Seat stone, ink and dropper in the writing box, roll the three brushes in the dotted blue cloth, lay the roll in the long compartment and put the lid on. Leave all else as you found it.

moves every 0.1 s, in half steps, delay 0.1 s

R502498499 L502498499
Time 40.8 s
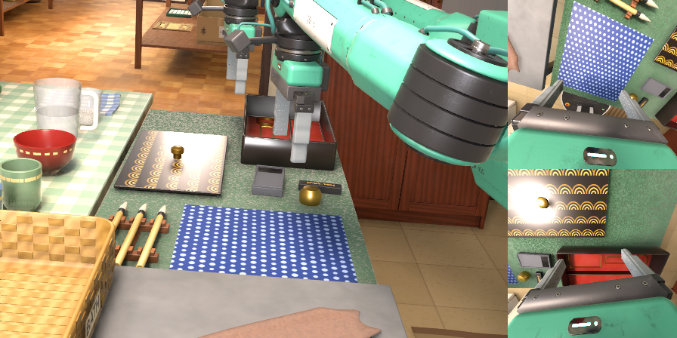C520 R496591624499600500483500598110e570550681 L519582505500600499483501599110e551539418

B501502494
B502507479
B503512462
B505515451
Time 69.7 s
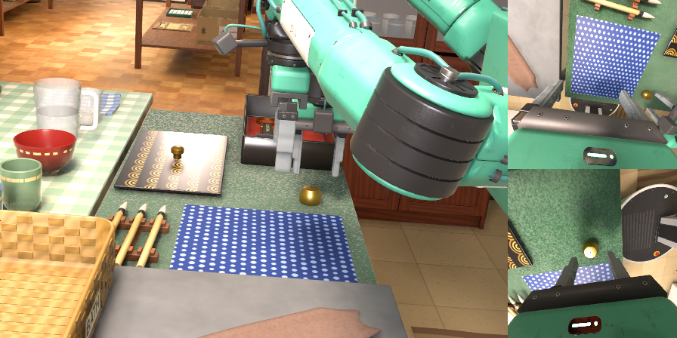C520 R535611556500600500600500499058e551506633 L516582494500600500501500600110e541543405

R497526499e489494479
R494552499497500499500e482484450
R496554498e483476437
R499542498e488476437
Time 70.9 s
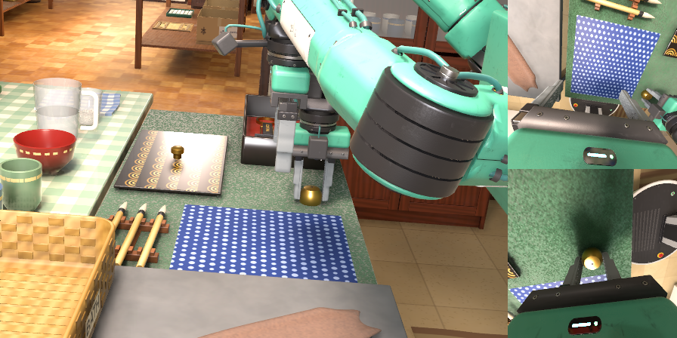C520 R534623556500600499600500499039e548500619 L516582494500600500501500600110e541542405

R503498501500500500490
R502498499500500500490
hold
hold
R501494502
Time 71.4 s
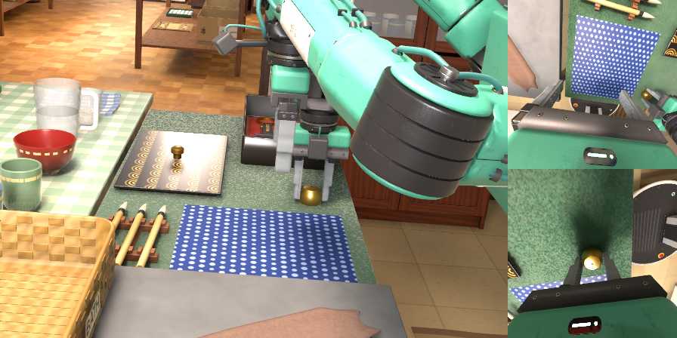C520 R534622556500600500600500499039e548500619 L516582494500600500501500600110e541542405

R501472502
R501444502
R501418509
R499408520
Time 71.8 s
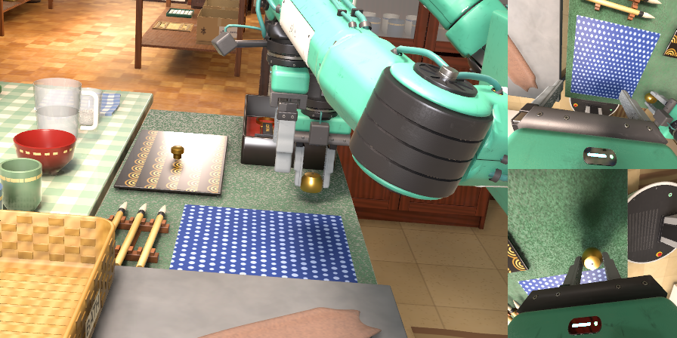C520 R534611557500600500600500499039e555496625 L516582494500600500501500600110e541542405

R493430552
R486464585e550526599
R482488602e543568622
R483498606e542596628
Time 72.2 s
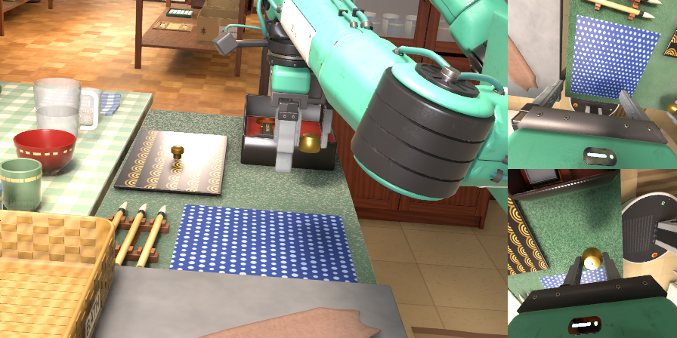C520 R532601570500600499600500499039e564497640 L516582494500600500501500600110e541542405

R482500609e548610622
R481500607e553616608
R481502607e557612589
R483502606e561604572
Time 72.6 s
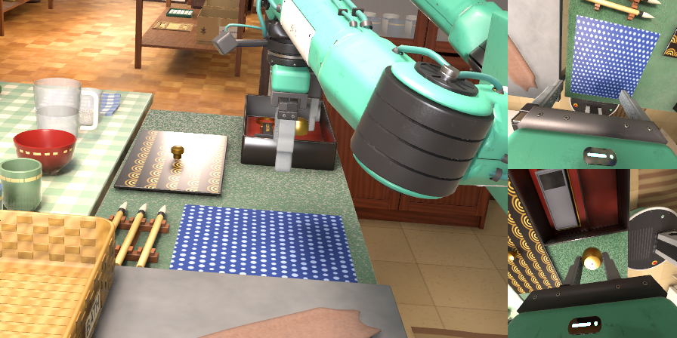C520 R528601596500600499600500499039e580526671 L516582494500600500501500600110e541543405

R483500606e563584557
R483500606e557568540
R483500606e554560532
R483500606e547544522
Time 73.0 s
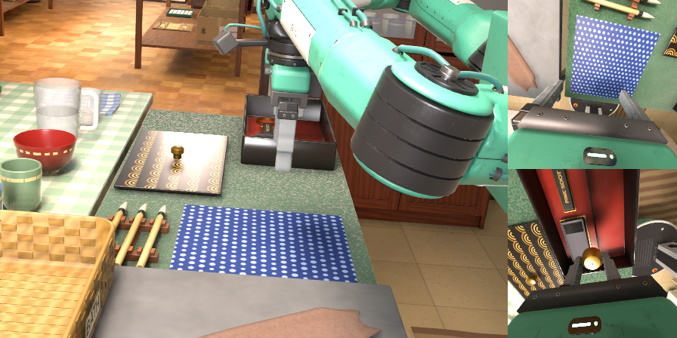C520 R524601617500600499600500499039e591540680 L516582494500600500501500600110e541542405

R481500607
R482498605503498501500
R482498602
R482500605
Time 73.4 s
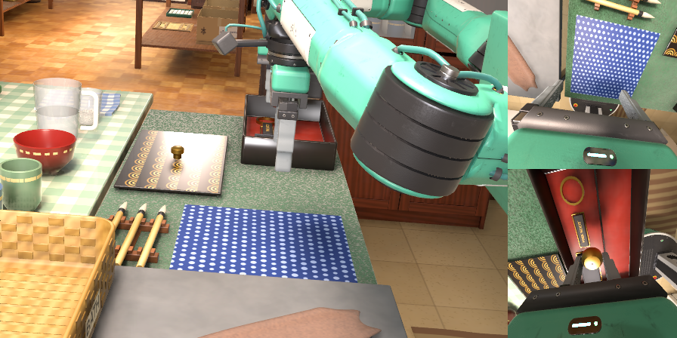C520 R520601643500600499600500500039e604550685 L516582494500600500501500600110e541542405

R482500602
R482498597
R485498581
R491498556
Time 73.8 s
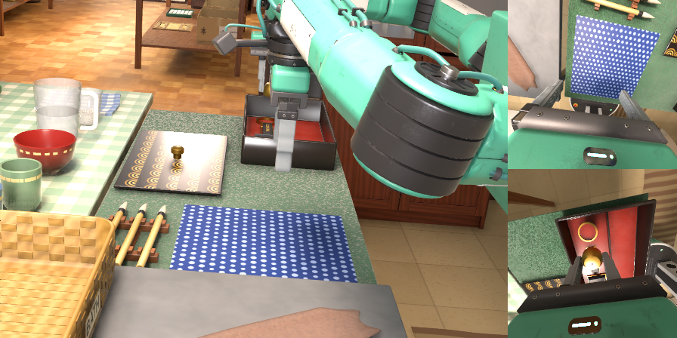C520 R517602662500600499600500500039e607553686 L516582494500600500501500600110e541542405

R494498528
hold
R502496499
hold
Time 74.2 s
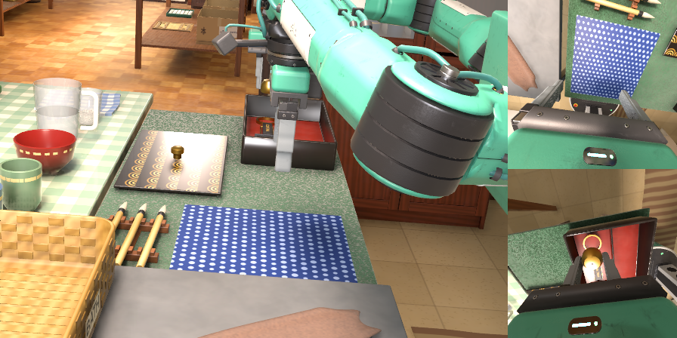C520 R515602668500600500600500500039e607553686 L516582494500600500501500600110e541542405

hold
hold
R501496497
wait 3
R502518499
R501540502e499496498
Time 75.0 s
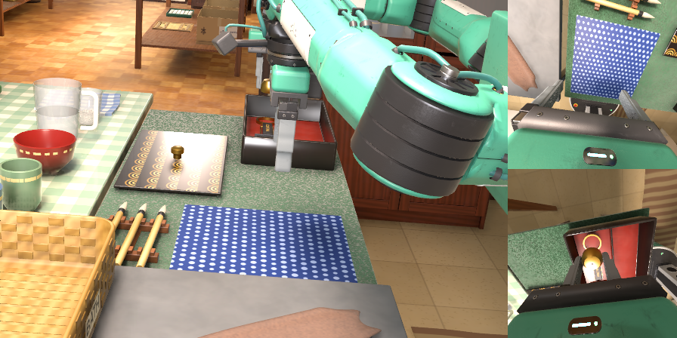C520 R515602668500600500600500500039e607553686 L516582494500600500501500600110e541542405

R501558502e496504500
R502562499
R504554500
R502534499
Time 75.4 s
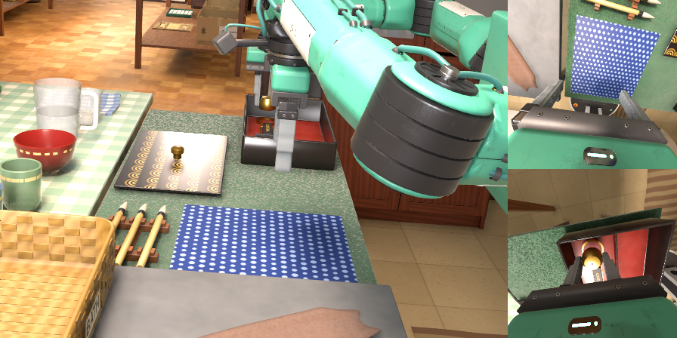C520 R515614668500600500600500500039e607554686 L516582494500600500501500600110e541542405

R502514499
hold
hold
hold
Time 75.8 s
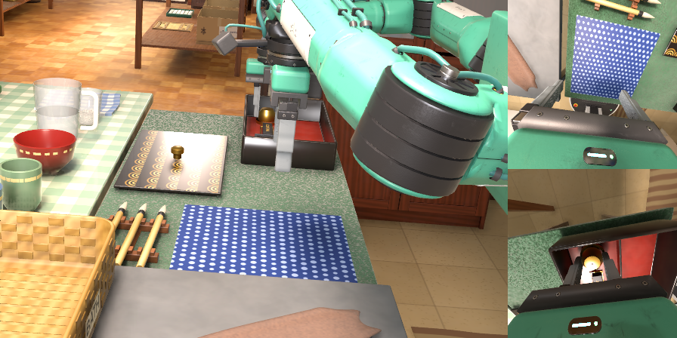C520 R515619668500600500600500500039e607555686 L516582494500600500501500600110e541542405

R502498499
R502500499
R503502498
R503504498
R502504499
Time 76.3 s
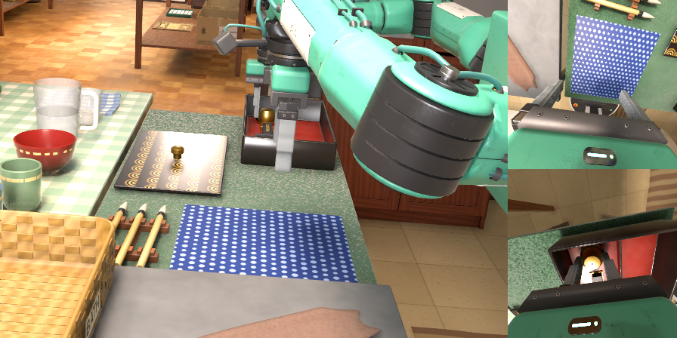C520 R515620668500600500600500500039e607555686 L516582494500600500501500600110e541542405

R502504499
R502504499
R502496499
hold
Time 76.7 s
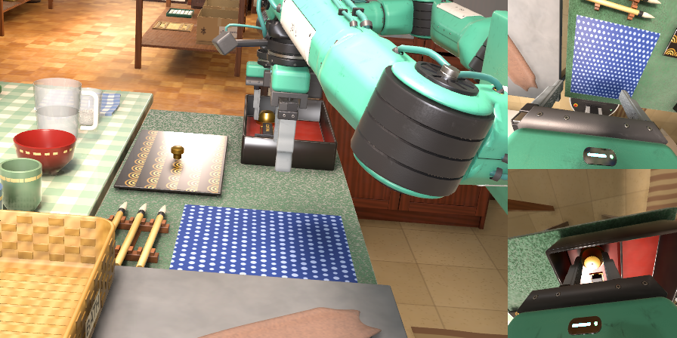C520 R515621668500600500600500500039e607555686 L516582494500600500501500600110e541542405

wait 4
R501498497500500500511 L499500498500502500460
L482508502500514500460
R502496499 L463516505500530500460
L445524507500544500460
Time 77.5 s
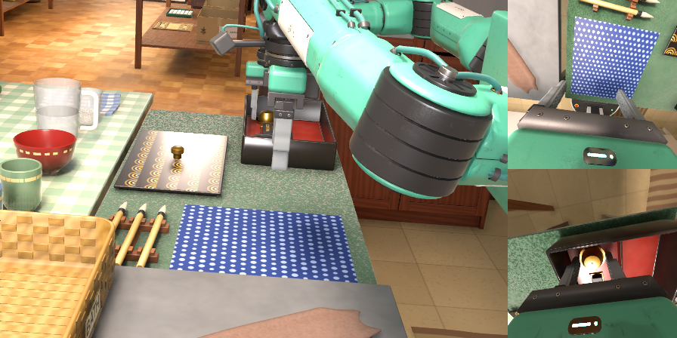C520 R515621668500600500600500500050e607555686 L513583495500600500509500600076e540544407

R502492499 L434528509501552502460
R502474499 L428530511501556502460
R503450498 L430530510499556503460
R503426498 L430530510499558503500e478516536
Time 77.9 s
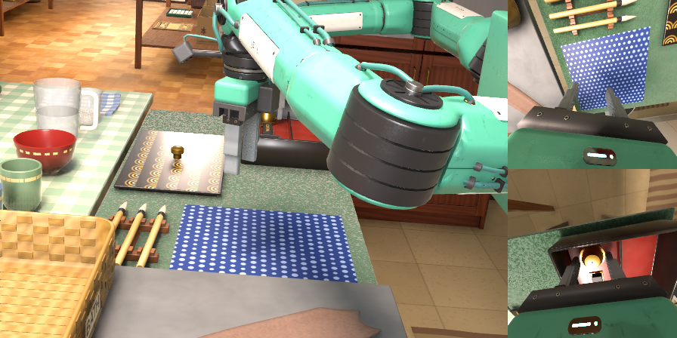C520 R515617668500600500600500500050e608555686 L499590498501600500547499588031e535550413

R502414499 L430528510501558502500e479510537
R502428499 L430528510501558502500
R501448497500500500500 L430532509499558503500
R501472497 L433534510499558503500
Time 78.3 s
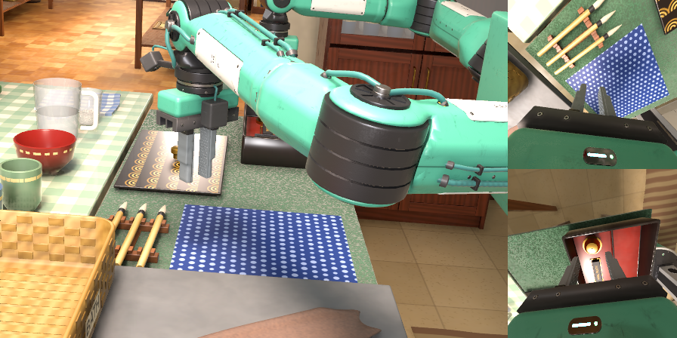C520 R516603668500600500600500500050e608554686 L485596500501600500577499564024e531552419

R502490499 L437538510501558502500
L454548506501556502500
L471554502499554503500
L486548500499544503500e496520512
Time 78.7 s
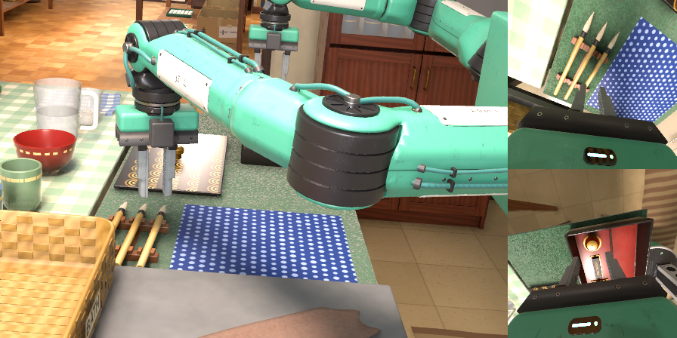C520 R515599669500600500600500500050e607553686 L471605503501600500597499525024e528557428

L496538500501530502500
L502520499501516502500
hold
hold
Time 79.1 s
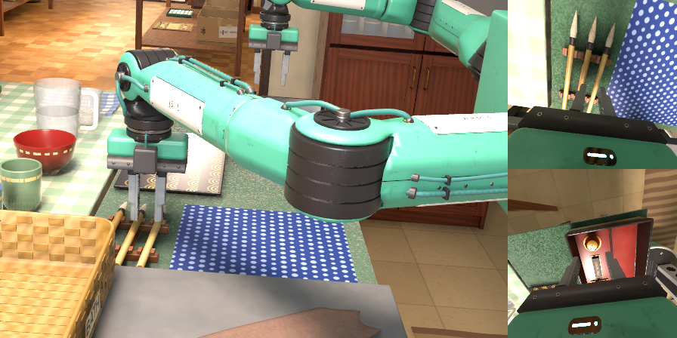C520 R515599668500600500600500500050e608553686 L469614503500600500600500500024e527561429

hold
hold
L510514505500506500500
L519530511500510500500
